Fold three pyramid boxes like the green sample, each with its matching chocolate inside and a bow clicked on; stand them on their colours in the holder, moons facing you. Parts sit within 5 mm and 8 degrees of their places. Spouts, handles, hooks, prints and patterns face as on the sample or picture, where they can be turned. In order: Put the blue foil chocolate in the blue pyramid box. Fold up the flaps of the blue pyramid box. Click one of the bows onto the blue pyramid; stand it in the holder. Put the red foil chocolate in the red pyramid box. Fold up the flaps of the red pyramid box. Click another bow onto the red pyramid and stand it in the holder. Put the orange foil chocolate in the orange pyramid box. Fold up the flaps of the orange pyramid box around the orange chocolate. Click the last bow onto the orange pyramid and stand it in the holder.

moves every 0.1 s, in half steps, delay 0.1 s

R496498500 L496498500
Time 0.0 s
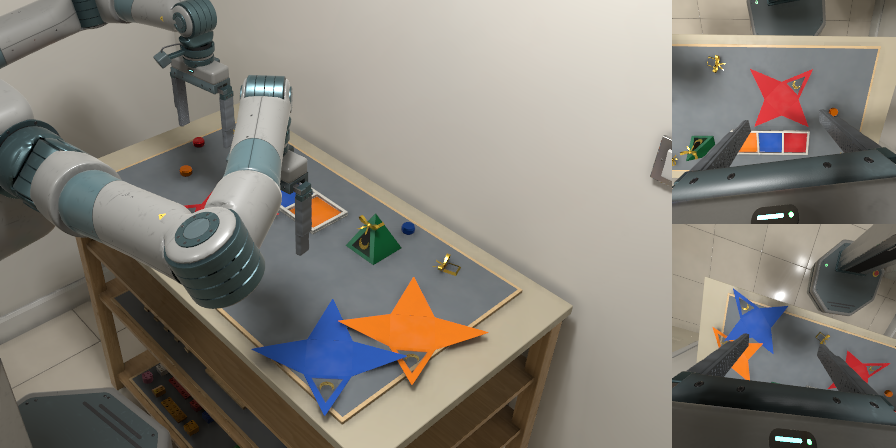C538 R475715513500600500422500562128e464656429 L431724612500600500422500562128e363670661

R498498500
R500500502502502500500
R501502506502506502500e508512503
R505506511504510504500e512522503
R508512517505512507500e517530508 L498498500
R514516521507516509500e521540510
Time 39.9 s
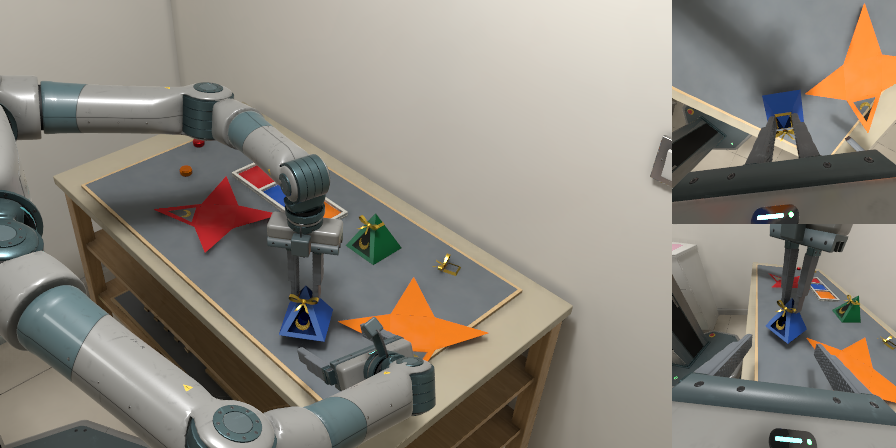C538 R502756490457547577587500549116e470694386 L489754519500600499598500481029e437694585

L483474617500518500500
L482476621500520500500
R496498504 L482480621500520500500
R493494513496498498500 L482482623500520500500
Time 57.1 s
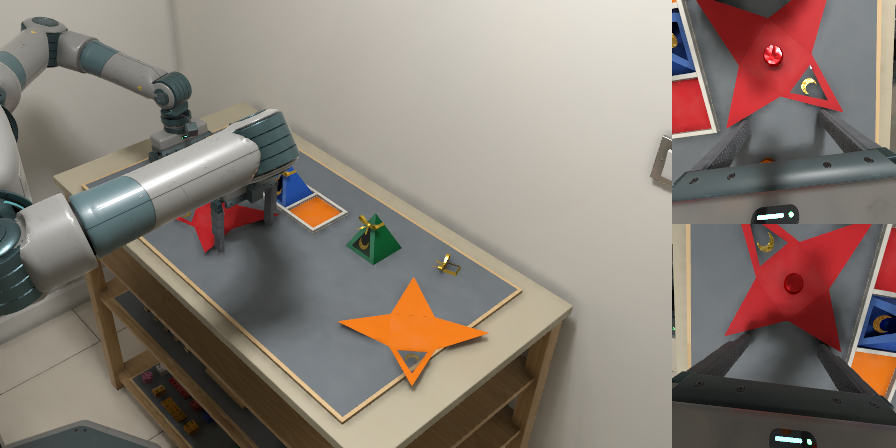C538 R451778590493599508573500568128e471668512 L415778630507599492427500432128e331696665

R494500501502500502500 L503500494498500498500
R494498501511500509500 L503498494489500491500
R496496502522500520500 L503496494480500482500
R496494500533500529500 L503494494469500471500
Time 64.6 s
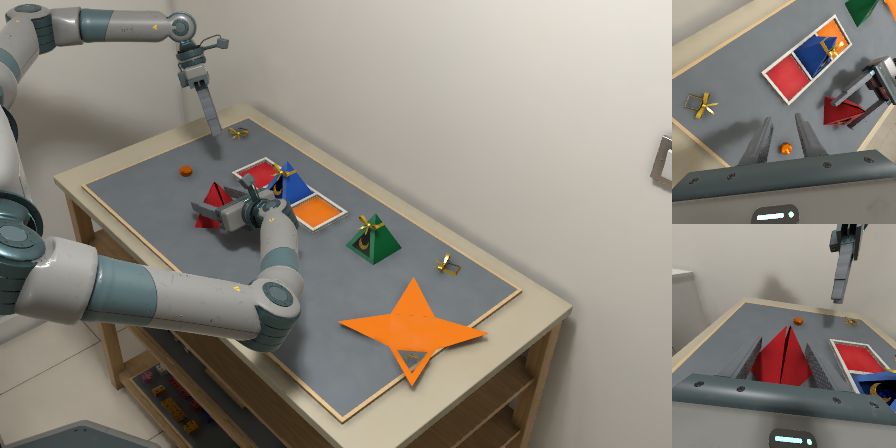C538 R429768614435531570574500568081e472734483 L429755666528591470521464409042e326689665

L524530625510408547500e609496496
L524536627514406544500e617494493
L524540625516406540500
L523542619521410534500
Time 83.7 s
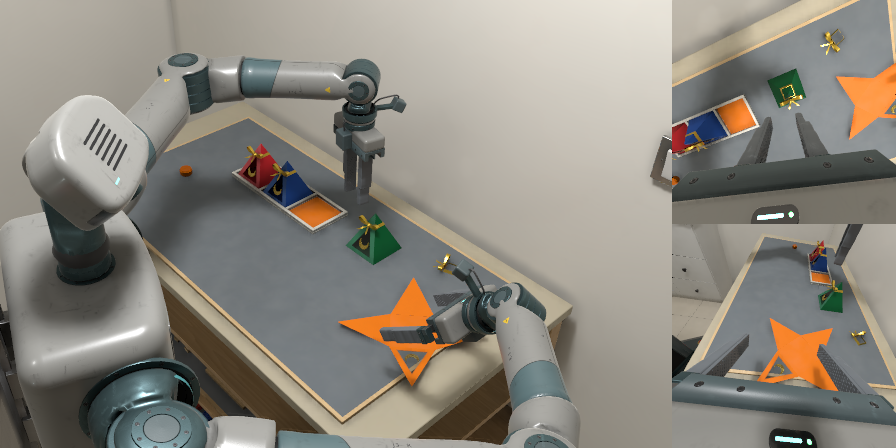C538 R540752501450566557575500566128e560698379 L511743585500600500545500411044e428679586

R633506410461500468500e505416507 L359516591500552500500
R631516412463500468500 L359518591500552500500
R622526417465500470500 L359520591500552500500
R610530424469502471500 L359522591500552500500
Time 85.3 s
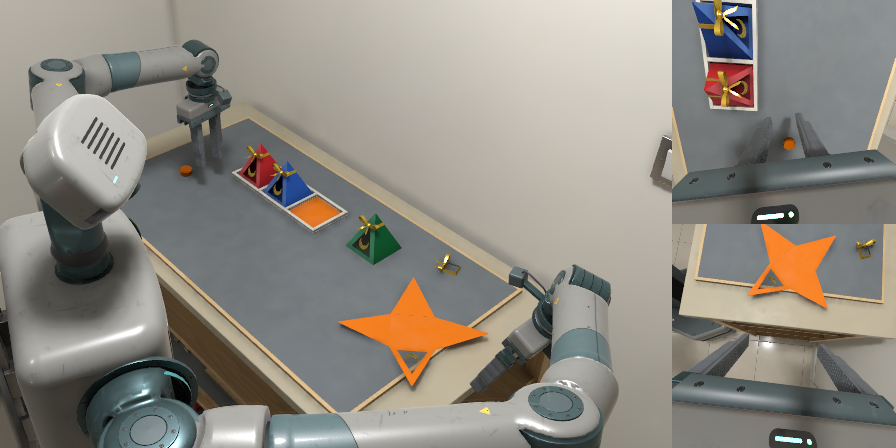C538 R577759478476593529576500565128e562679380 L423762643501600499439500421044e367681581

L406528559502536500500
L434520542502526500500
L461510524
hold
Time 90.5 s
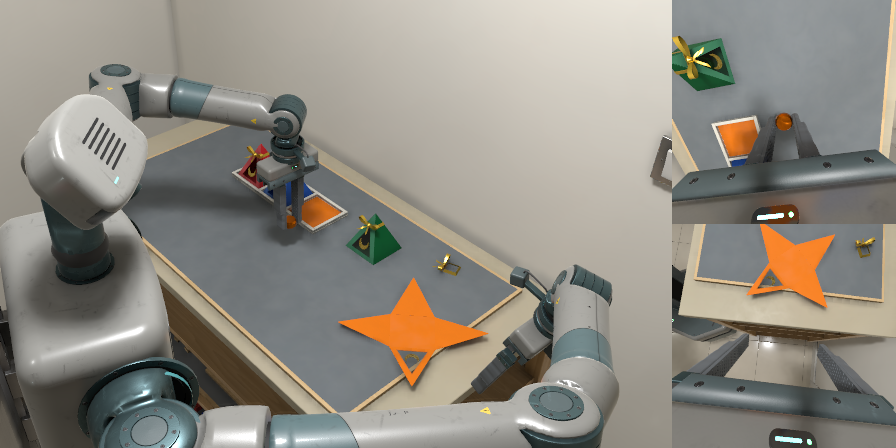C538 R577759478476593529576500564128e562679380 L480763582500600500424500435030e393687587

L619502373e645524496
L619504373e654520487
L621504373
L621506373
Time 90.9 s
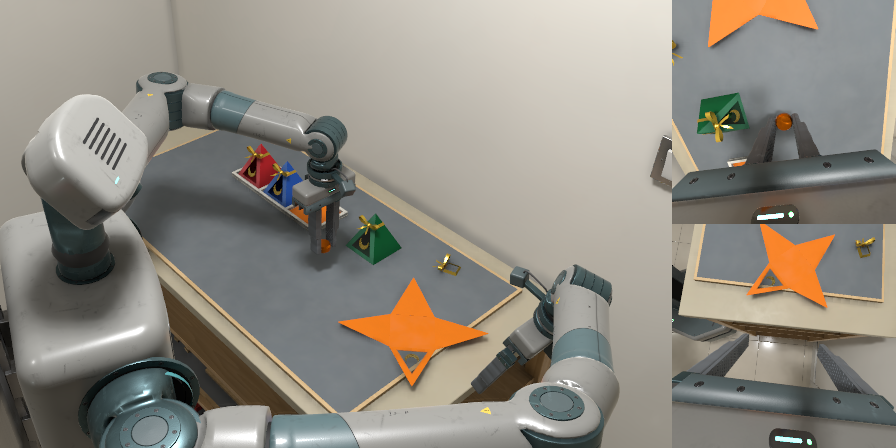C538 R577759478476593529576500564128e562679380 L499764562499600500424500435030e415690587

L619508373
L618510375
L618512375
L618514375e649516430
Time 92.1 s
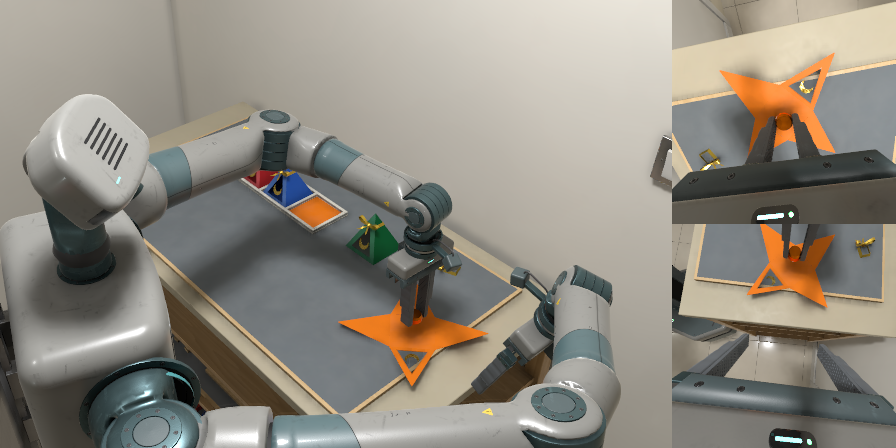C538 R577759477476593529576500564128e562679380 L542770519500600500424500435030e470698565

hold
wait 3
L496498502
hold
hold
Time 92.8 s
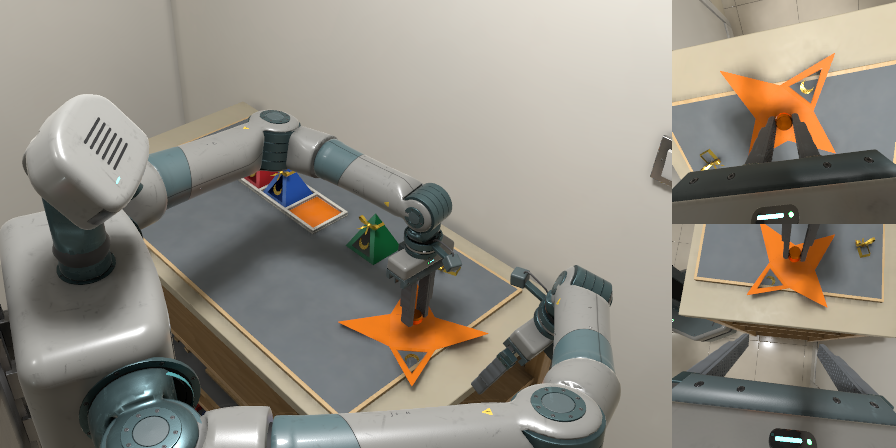C538 R577759477476593529576500564128e562679380 L542770519500600500424500435030e470698565

hold
hold
L498510498
L500522496
L500534496
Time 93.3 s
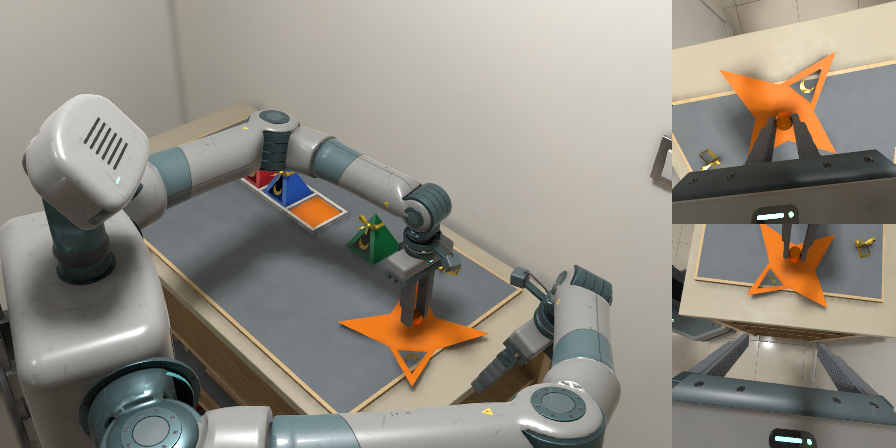C538 R577759477476593529576500564128e562679380 L542771519500600500424500435030e470698565

L500540496
L498534498
L498524498
L498512500
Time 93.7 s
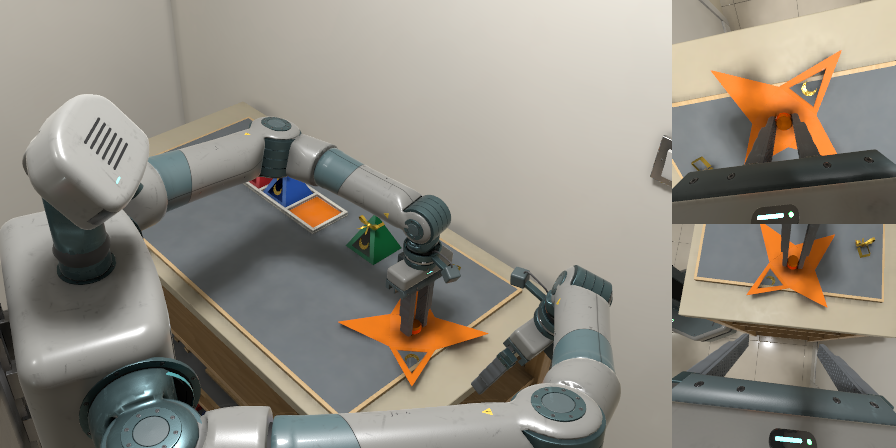C538 R577759477476593529576500564128e562679380 L542777518500600500424500435030e470701564

hold
hold
hold
hold
L498498500500500500510
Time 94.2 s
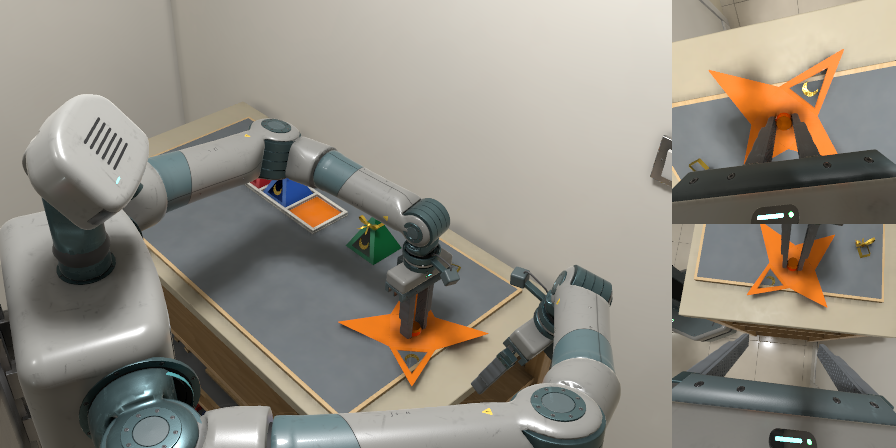C538 R577759477476593529576500564128e562679380 L542778518500600500424500435030e470702564

L498498500500500500508
hold
hold
L498498498500500500509
hold
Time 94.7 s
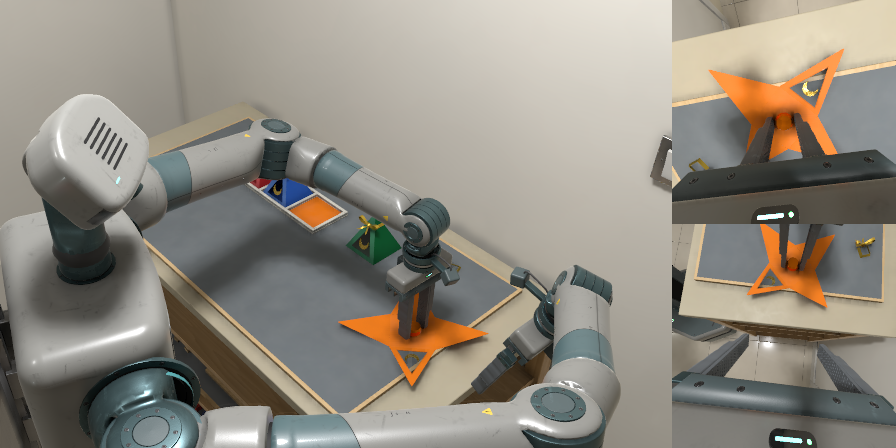C538 R577759477476593529576500564128e562679380 L542778519500600500424500435038e470702564

hold
hold
R496492502498500500500 L498494500
R489482509496500498500 L498488500
R478470524492500495500 L493476505500500498517
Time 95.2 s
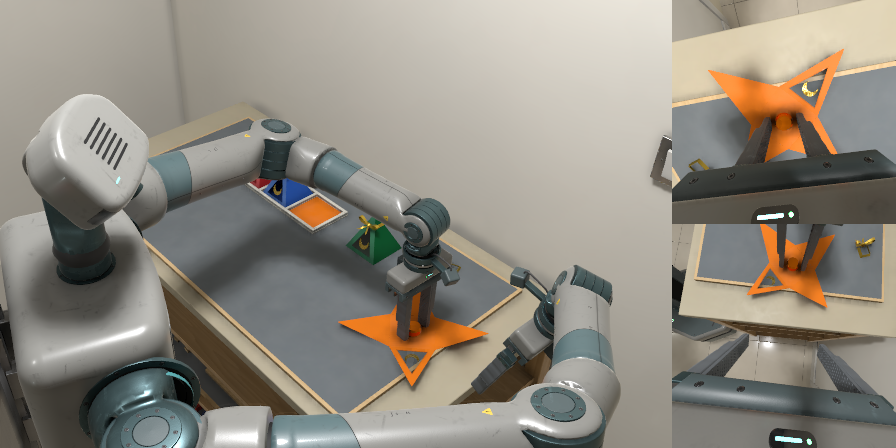C538 R577759477476593529576500564128e562679380 L542778518500600500424500435047e470702564

R460460542489500491500 L484464517498500498500
R444472561483500486500 L466454539494500495540
R432500576480500482500 L446452563491500491539
R430538578480500482500 L428460583487500489540
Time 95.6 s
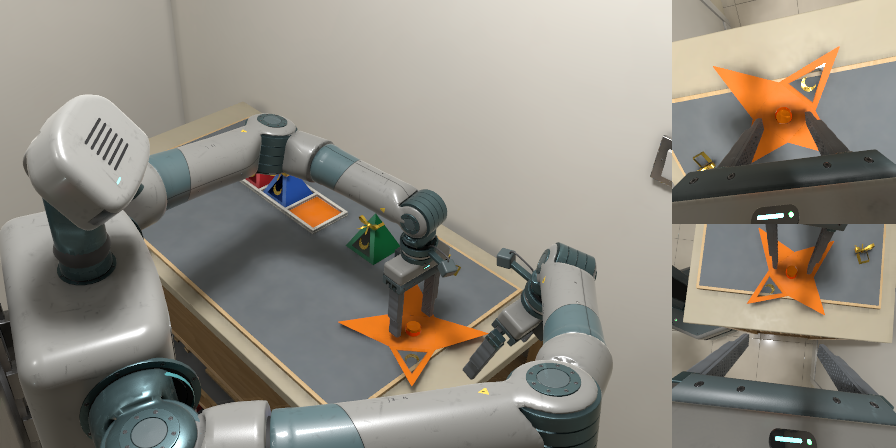C538 R572754483479595524576501564128e561673387 L540773521501600499424500435087e467700567

R437570570482498482500 L417474594487500489525
R451578552485498487500 L423486587487500491500
R467570535491500491500 L439496567491500493500
R480548518495500493500 L462498543
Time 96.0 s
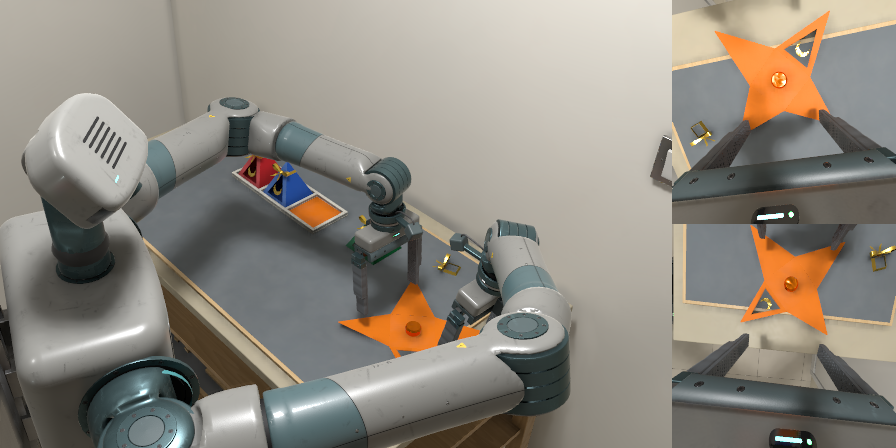C538 R562762495488598513576501565128e557673404 L528769535507599493424501435128e448698578

R491526507 L478500520496500498500
hold
hold
hold
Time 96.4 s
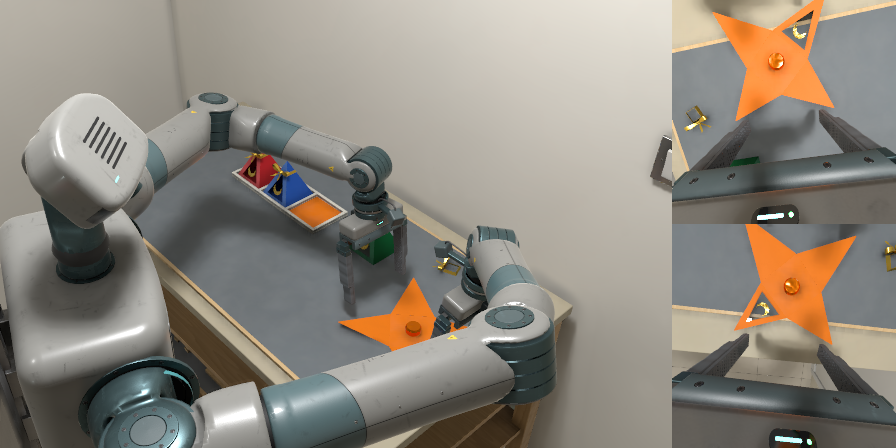C538 R560769497491599510576500565128e555676409 L524769540509599489424500435128e439698581

hold
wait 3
L500498496
hold
hold
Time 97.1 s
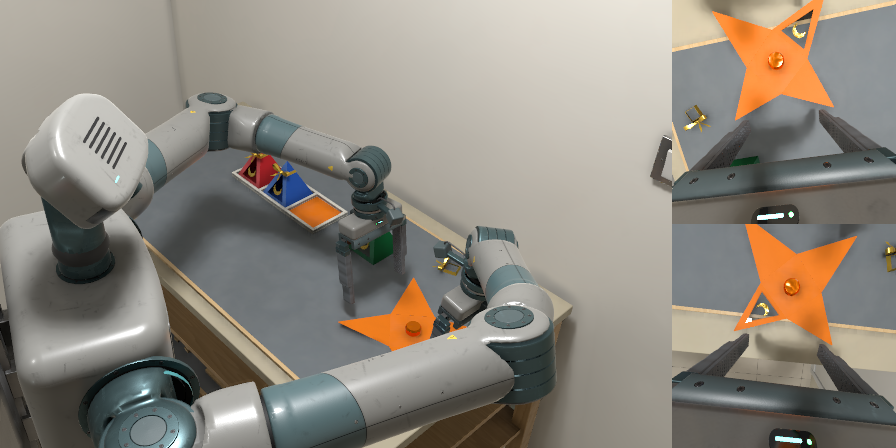C538 R560769497491599510576500565128e555676409 L523769540509599489424500435128e439698581

hold
R498512498496500498500 L500510496504502502500
R498526498494500495500 L503524494508502505500
R496540500491500493500e484512537 L503538494511502509500
R496544500491502491500e484516541 L503544494511500509500e540516482
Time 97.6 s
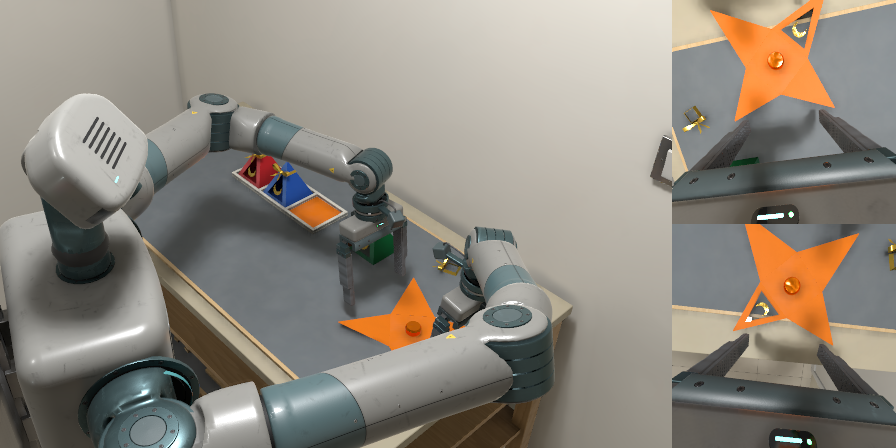C538 R560770497492599509576500565128e555677411 L524770540508599490424500435128e440699581

R496538500 L503540494509500507500e532514485
R496530502496500496500 L503530494
R496520500498500498500 L501520494
R494510501 L501510492
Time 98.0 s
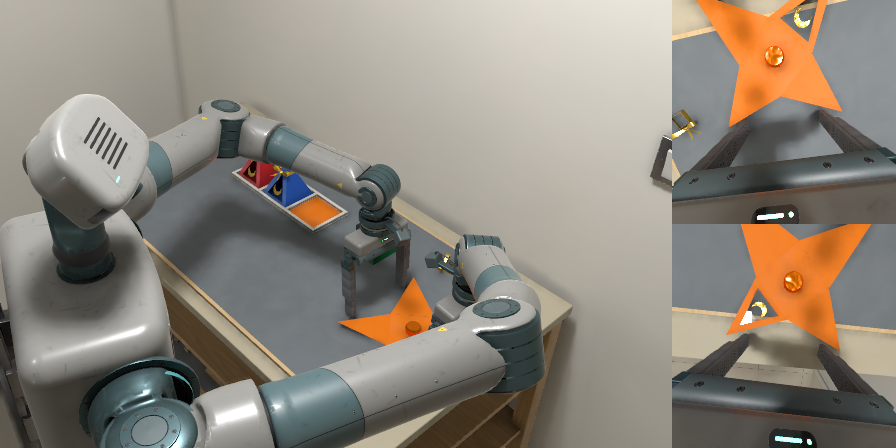C538 R559777498495600505577500564128e553679415 L524777539504600496423500436128e445701579

R482502502 L488502495
R468500503 L472500497
R444498501 L446498499
R422496501 L424498501
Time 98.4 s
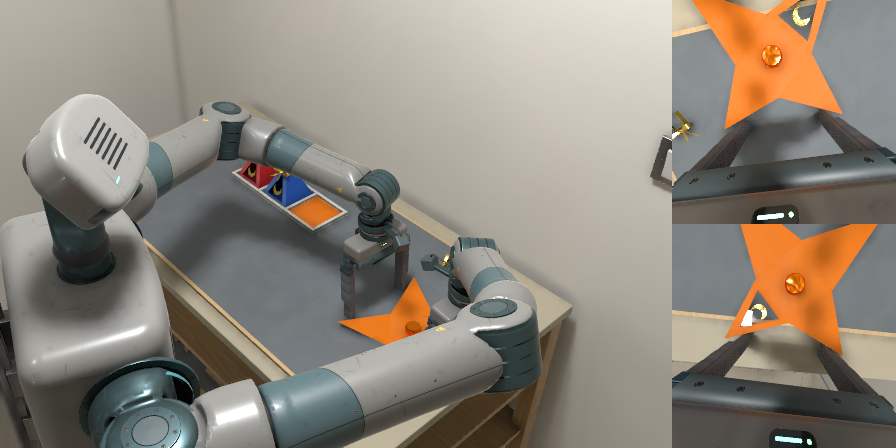C538 R557779498496600504577500564128e552679416 L523778539504600496423500436128e444701579

R407496501 L409498501
R405496503 L405496501
R417498502 L420496500
R436500500 L438498500
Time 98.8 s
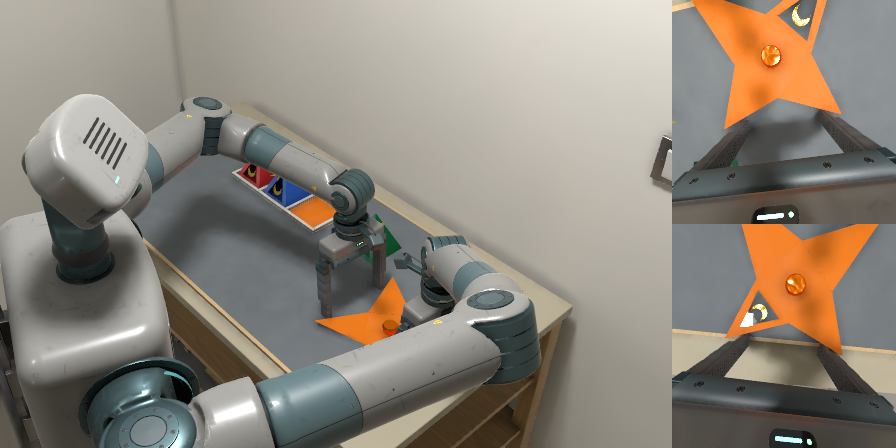C538 R545778499496600504576500564128e552677418 L510779539504600496423501436128e434701582

R460500498 L462498498
R478498500
R490496499506500505500 L494498495494500497500
R494496501511500509500 L498496496489500491500
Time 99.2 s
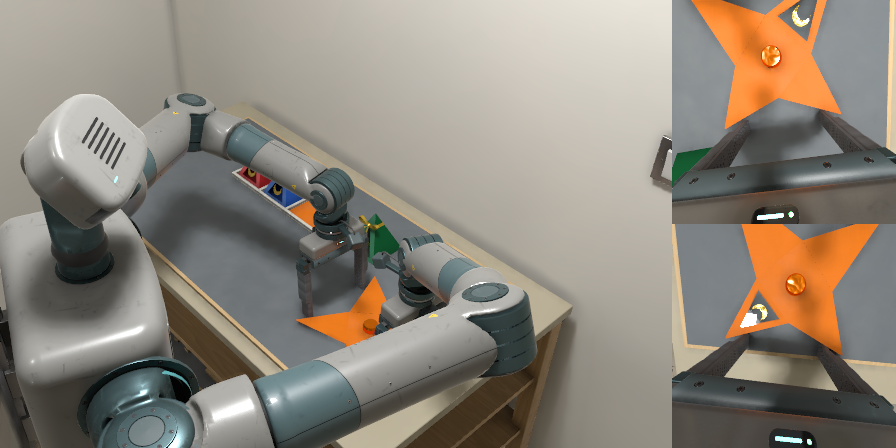C538 R537779499496600504577500564128e551676419 L503778540504600496423501436128e427700584

R496494500522500520500 L501494494478500482500
R494494499533500529500 L503492494466498473500
R494492501543500536500 L503492492459498466500
R496492502545500536500e533576391 L503490494455498462500
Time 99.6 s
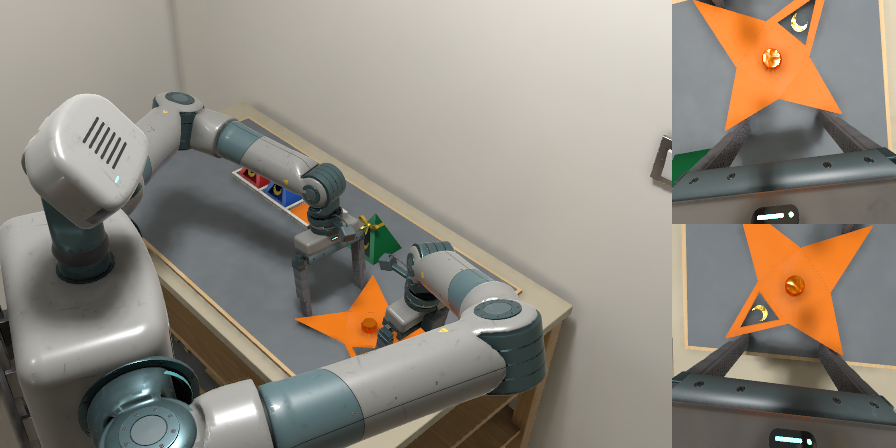C538 R536778500488598513576501565128e554679412 L502778539511598486423500436128e419700585

R496492504547502539500e524586394 L505490492455500462500
R496492504547502539500e514600397 L505490494455500462500
R496494504547502539500e503612402 L505492494455498462500
R498492504543502534500 L507490495457498462500
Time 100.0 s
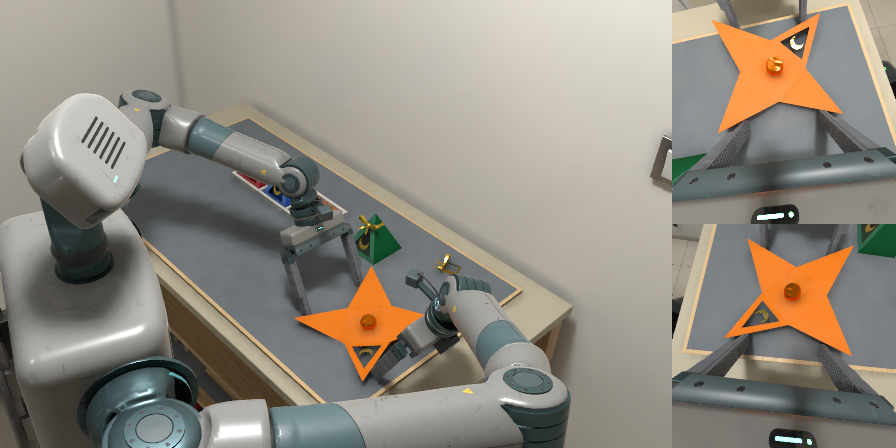C538 R535777500468587537576501565128e559692394 L503777538530588463423500436128e402700586

R498494504536502528500 L507492495465498469500
R495492508526502521500 L509492493476498478500
R491494507517500514500 L509492491485498487500
R491494509511500509500 L509494491491498491500
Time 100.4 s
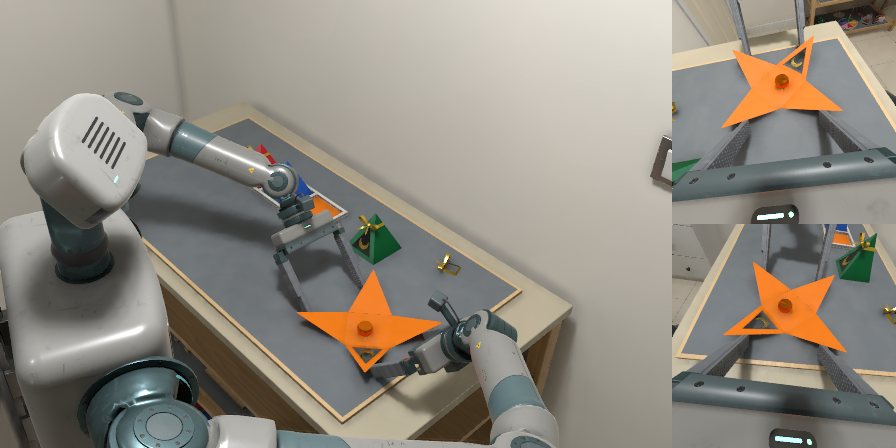C538 R535776501455571553576500564128e558707383 L504776537545571446423500436128e393701585

L507494491
R494496501
hold
hold
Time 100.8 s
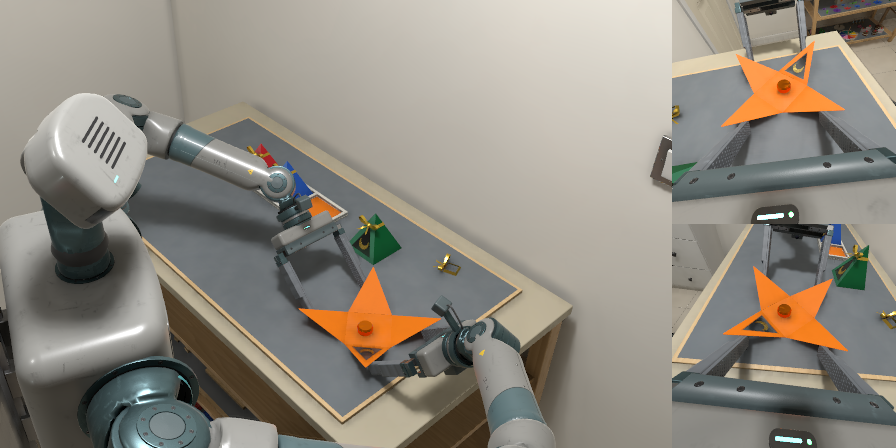C538 R534776503452567557576501565128e557710382 L505776536548567444424501435128e393702585

hold
hold
R500498496 L498500500
R503500494498500498500
R507500493496500496500 L496500504504500502500
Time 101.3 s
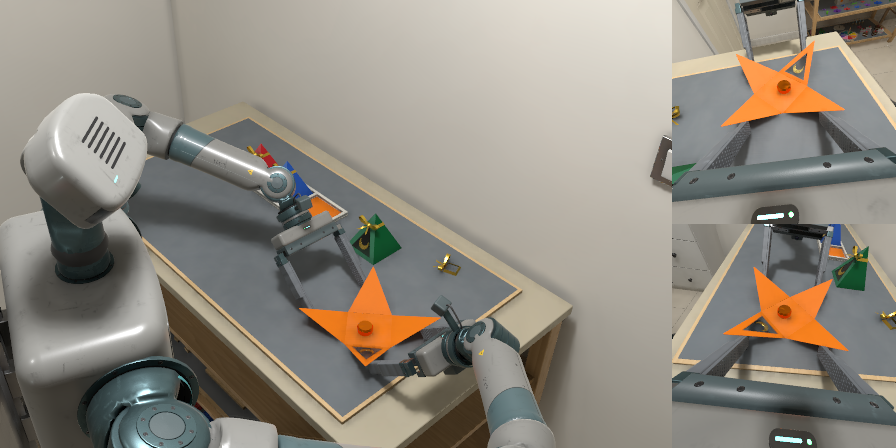C538 R533776503452567557576500564128e557710382 L505776536548567444424501435128e393702585

R511502489494500495500 L495500508506500505500
R513500485495500493500 L491500511507500507500
R516500479493500493500 L489500513507500507500
R518498476493500493500 L484498517507500507500
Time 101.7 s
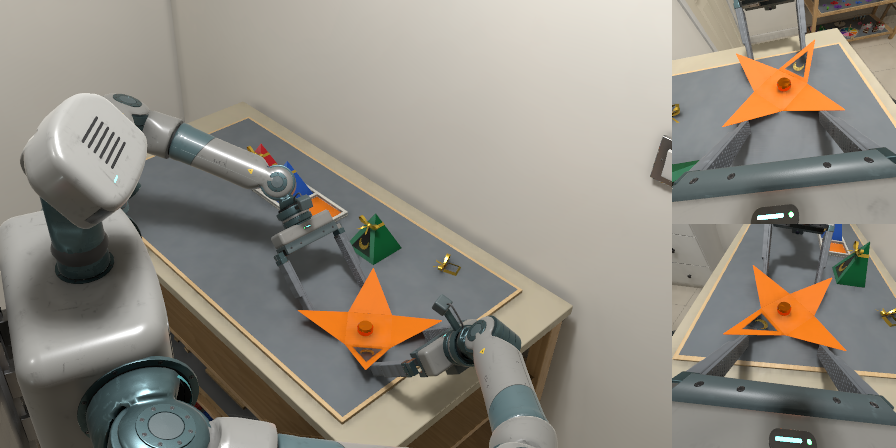C538 R535776502453569555577500564128e558709382 L505776537547569445424501435128e393702585

R520492476493500493500 L482492518507500507500
R520484476491500493500 L482484520509500507500
R518472476489500491500 L482472518511500509494
R519456474485500489500 L487458513517502514500
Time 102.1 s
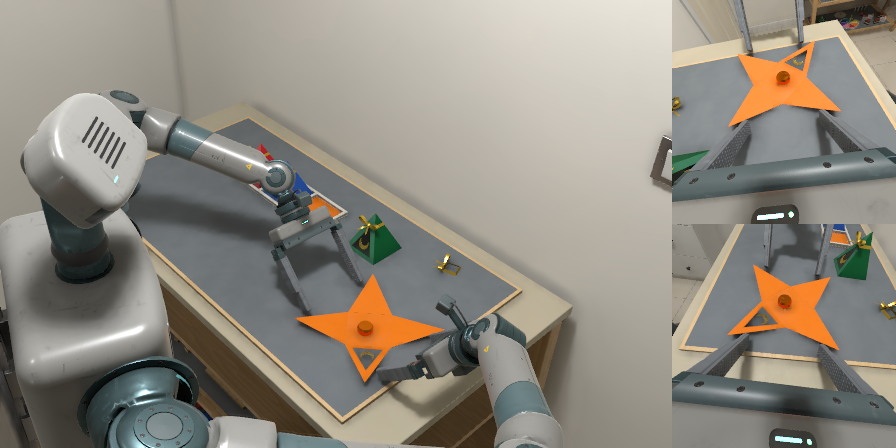C538 R538775498456573552577500564128e559705381 L502775540544573448424500435128e392700585

R523440468481500484500 L492446503520502518473
R534432455478500480500 L508444481530502525500
R548430438474500477500 L526450456537500532464e610490508
R559442425474500477500 L549464430547500537500
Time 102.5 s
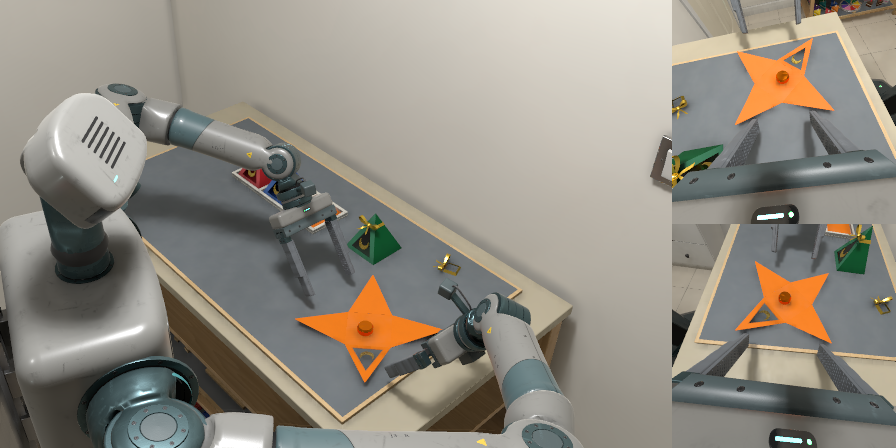C538 R542768494462581545577500564128e561694380 L501769541537582456423500436094e394696586

R564454420474500479500 L565478414552498541478
R557470427478500482500e501436486 L571494404554498541500
R544480444481498486500e500452496 L569506404552498541500
R528490464e498468500 L558510421545500534500
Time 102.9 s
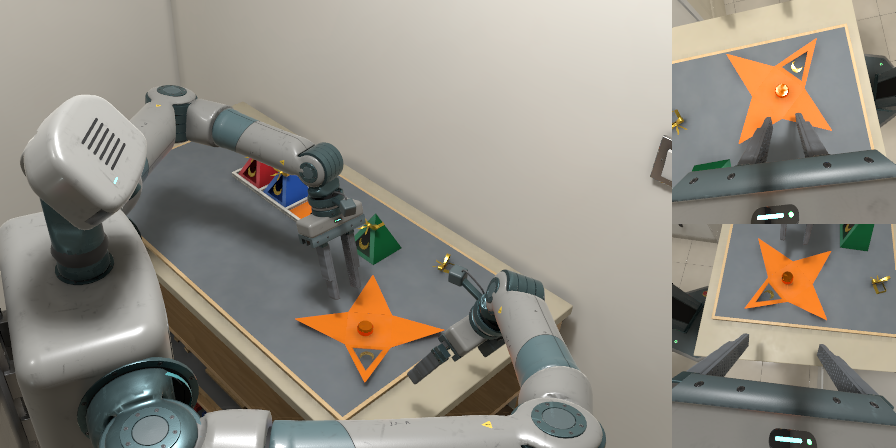C538 R552760482472590534577500564128e562680377 L510765529517596478423499436043e424697585

Re500488504 L542512440534500525500
R503498490498500498500 L522508462521500514500
L510502481
R496498498
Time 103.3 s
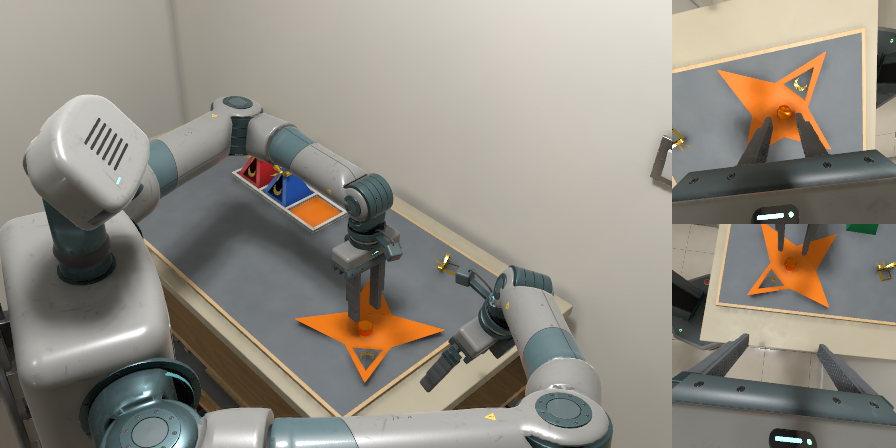C538 R555759478475592529576500565128e562676376 L518767519501600499423500436043e453697576

hold
hold
hold
hold
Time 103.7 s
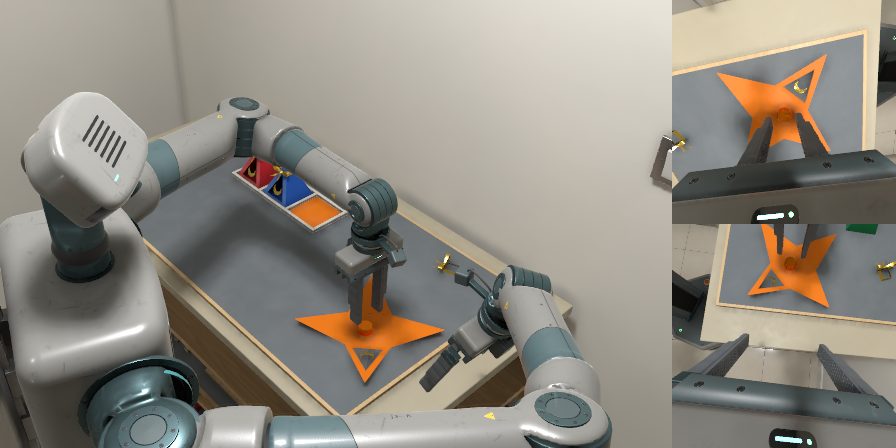C538 R555759478475593529576500565128e562676376 L518767518500600500423501436043e455697575

L498514498500500502500
L498530498
L498546498
L498552498
L500544498
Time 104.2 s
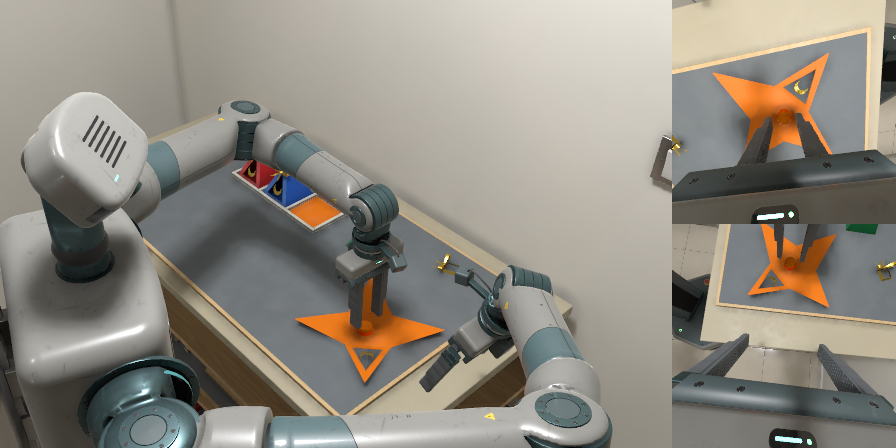C538 R555759478475593529576500565128e562676376 L518771518499600500423500436043e455699574

L498532498
L498518498
hold
hold
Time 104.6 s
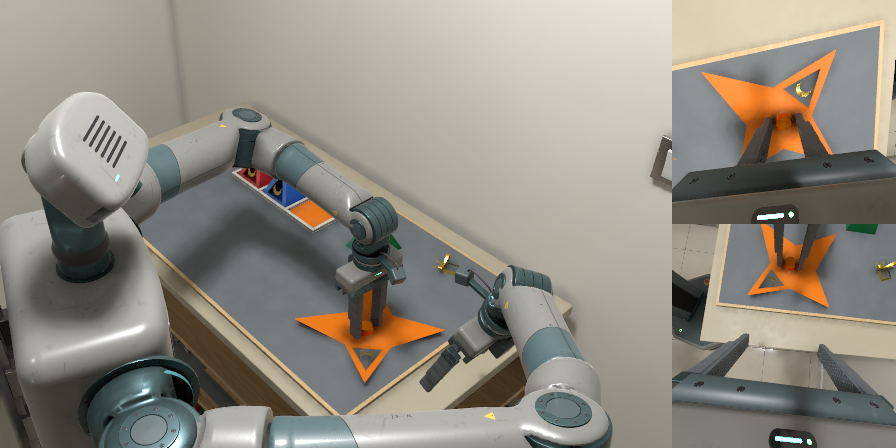C538 R555759478475593529576500565128e562676376 L518777518499600500423500436043e455702573

hold
L498498500500500500484
hold
hold
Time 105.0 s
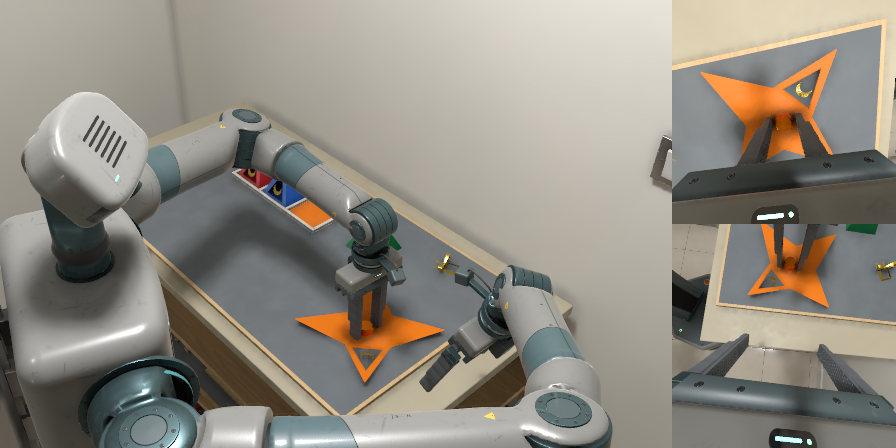C538 R555759478475593529576500565128e562676376 L518778518500600500423500436032e455702573

hold
hold
L500498498500500500497
hold
hold
L498498498
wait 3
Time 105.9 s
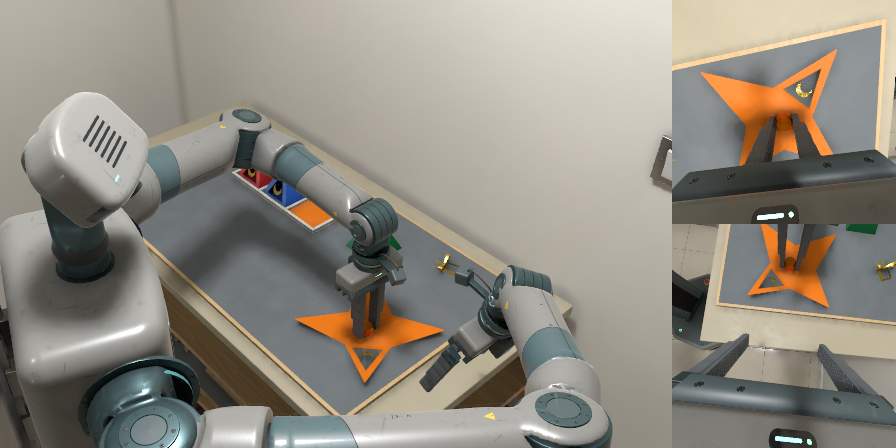C538 R555759478475593529576500565128e562676376 L518778518499600500423500436030e455702573

hold
L498498500
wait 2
L498494500
L498488500
L498476500
R498498500 L500468500
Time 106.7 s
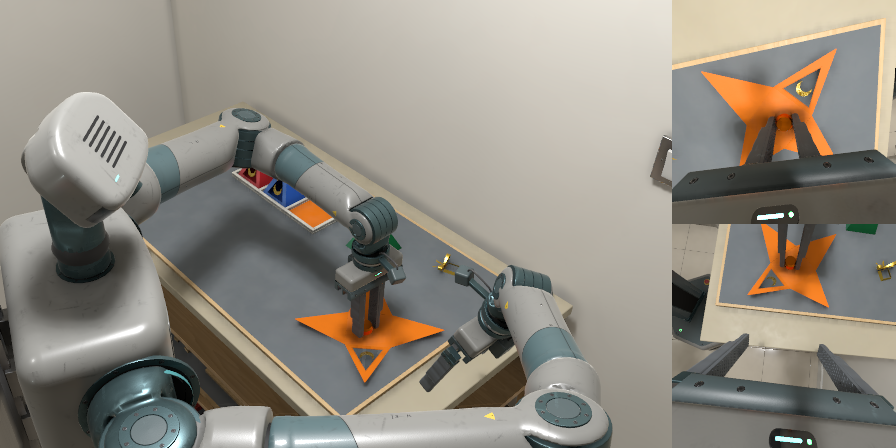C538 R555759478475593529576500565128e562676376 L518777518499600500423499436030e455702574

L502464502
L504464502
L506472505
R498498498500500498500 L507480507500498500500
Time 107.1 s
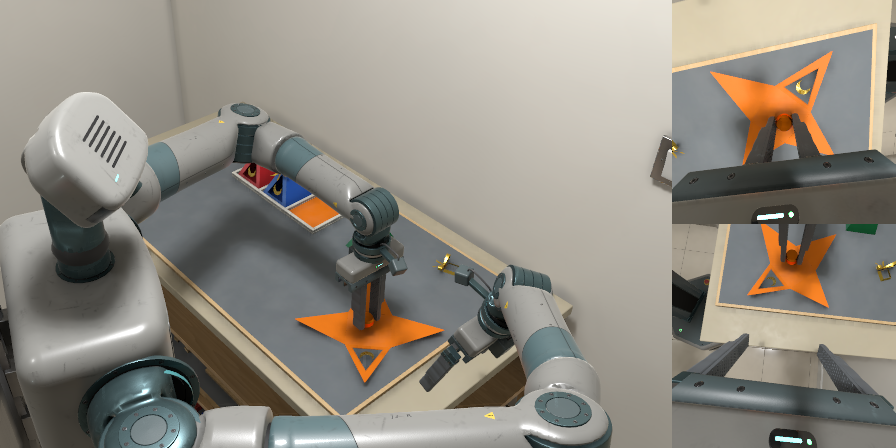C538 R555759478475593529576500565128e562676376 L519772518500600500423500436030e455700574

L507486507
hold
L502494502500500498500
hold
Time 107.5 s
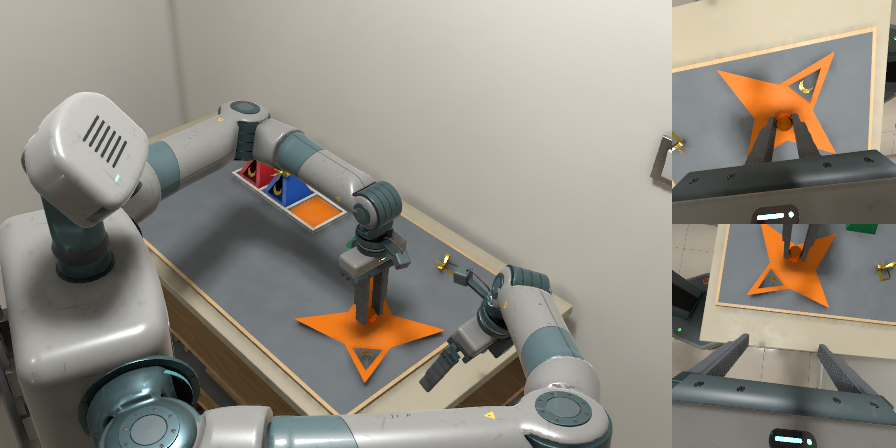C538 R555759478476593529576500565128e562676376 L520770520500600500424500435030e455698574

hold
hold
L500510496
L503522494
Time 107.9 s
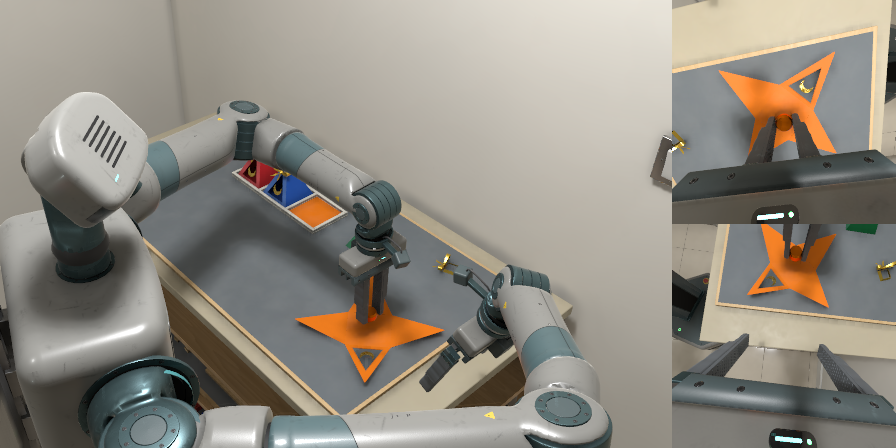C538 R555759478476593529576500565128e562676376 L520770520500600500424500435030e455698574

L503536494
L503540494
L500534496
L498524498
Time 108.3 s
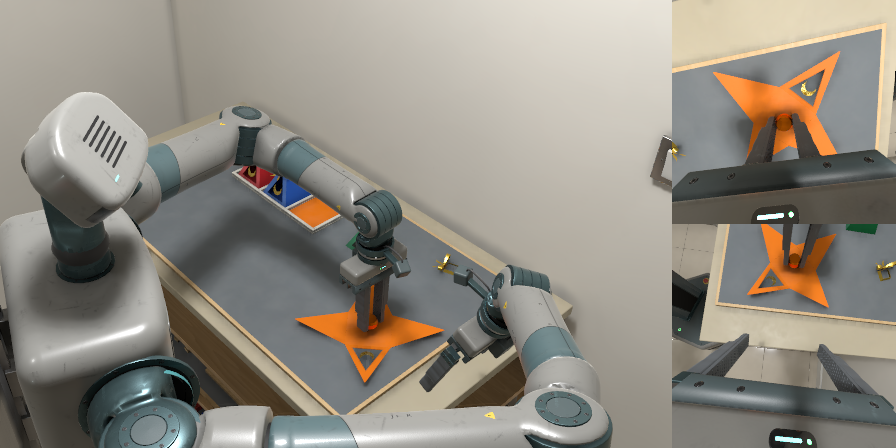C538 R555759478476593529576500565128e562676376 L521775519500600500424500435030e455701574

hold
L498506500
hold
hold
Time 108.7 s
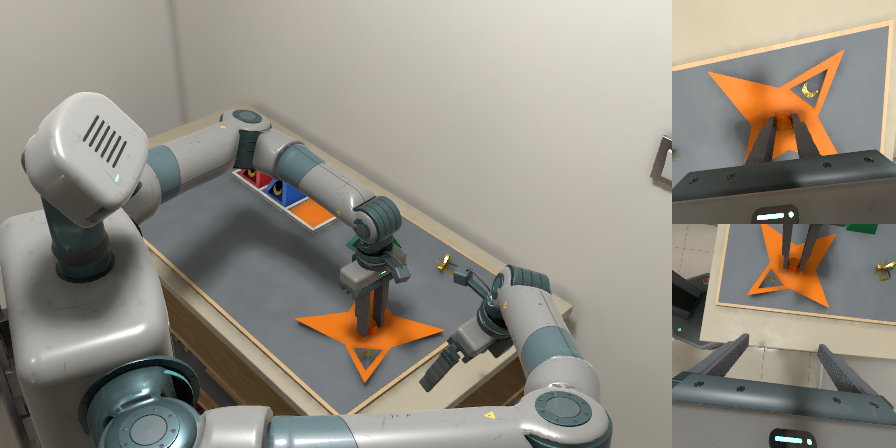C538 R555759478476593529576500565128e562676376 L521778519500600500424500435030e455703573

hold
L498500498502500500508
hold
hold
L498498498500500500500
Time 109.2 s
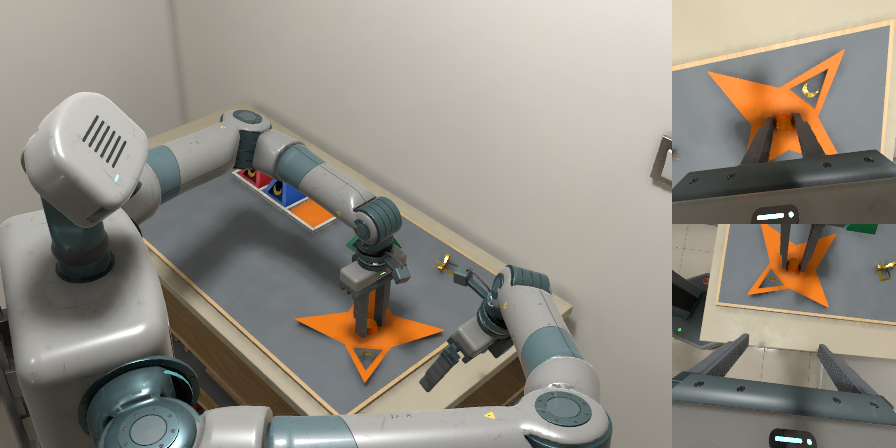C538 R555759478476593529576500565128e562676376 L521778519500600500424500435038e456703573

L498496498500500500509
hold
hold
hold
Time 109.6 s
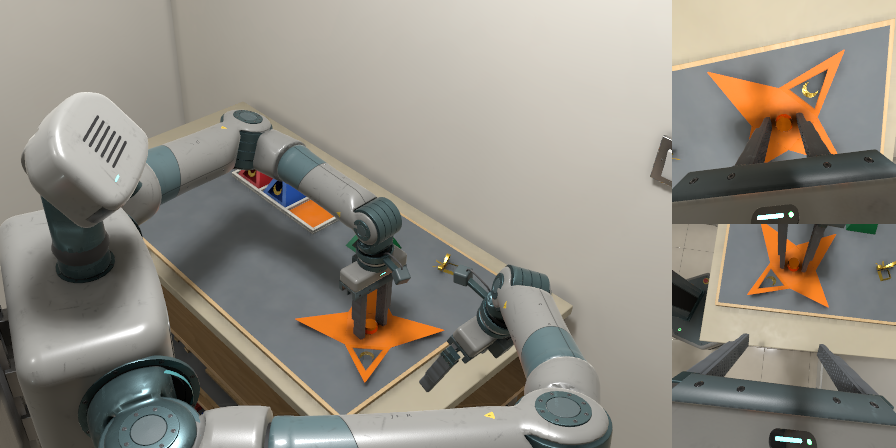C538 R555759478476593529576500565128e562676376 L521778519500600500424500435047e456703573

R496492504498500500500 L500494500
R491482509496500498500 L498488500
R478470524492500495500 L493478505498500498517
R462462543489500491500 L482464516
R444474561483500486500 L464456539494500495540
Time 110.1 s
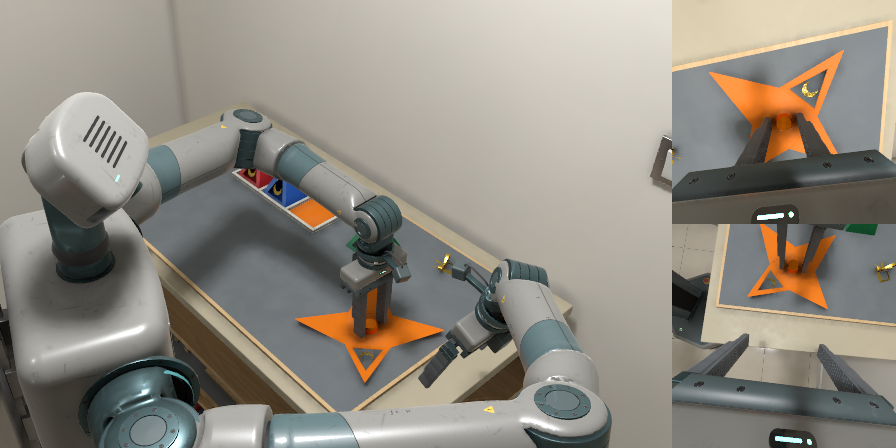C538 R554757480477593527576500564128e562674379 L521777519500600500424500435058e455702573

R434500576480500482500 L444452565491500493539
R432536578478500482500 L428460585489500491535
R439568571480500482500 L417474594487500489500
R453578554485500487500e467524611 L423486587487500491500e361478543
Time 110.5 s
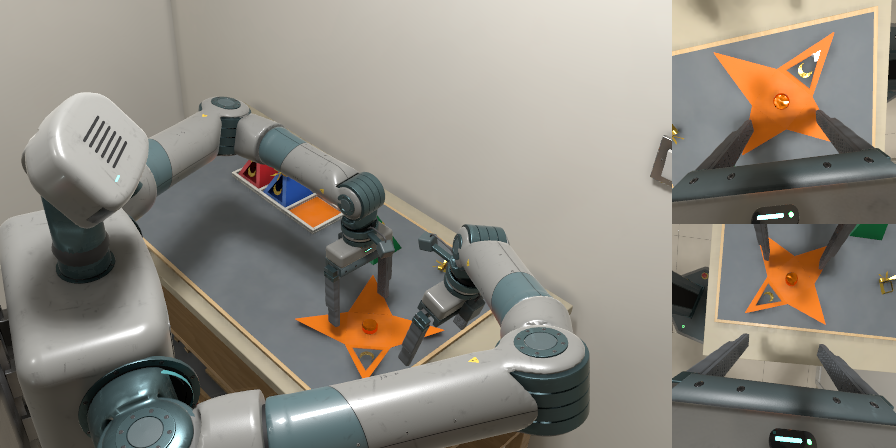C538 R545756490484597518576501565128e559668396 L513770528503600496424500435128e442698580

R469570535491500491500 L439496569491500493500
R482548518 L462498543494500495500
R491526505 L480498520
R496510500500500498500
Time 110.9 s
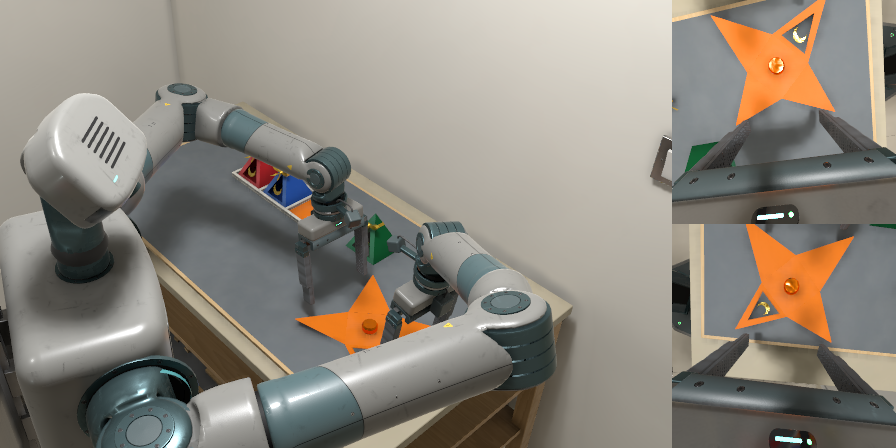C538 R539767498490599510576501564128e554672411 L503769540508599490424500435128e423695586

hold
hold
hold
hold
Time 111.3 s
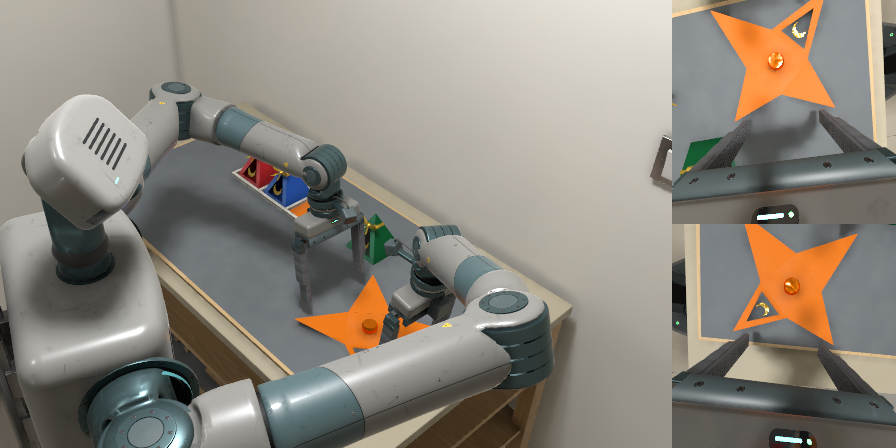C538 R538769498491599510576500564128e554672412 L502769541509599490424500435128e421695586

R498510500 L500510496
R496524500 L501524494
R496536502 L501536494
R496542502 L501542494
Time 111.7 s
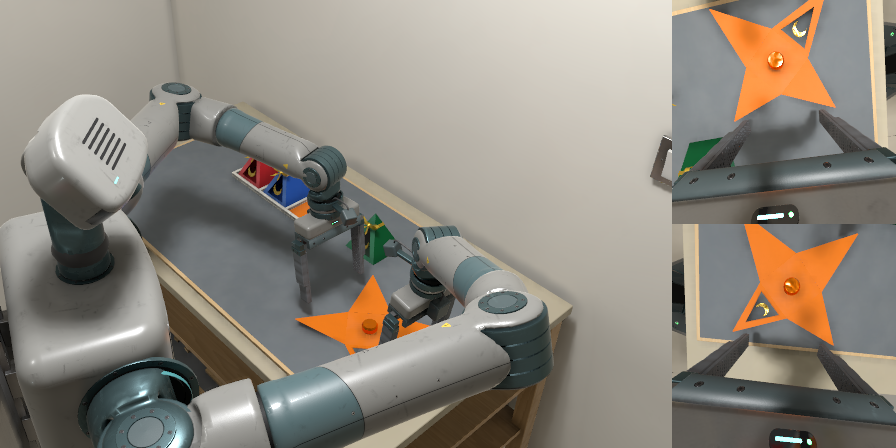C538 R538770498491599510576500565128e554673412 L502770541509599490424500435128e421696586

R496538502 L501538494
R496530502 L503530494
R494520501 L501520494
R494512501 L503512494
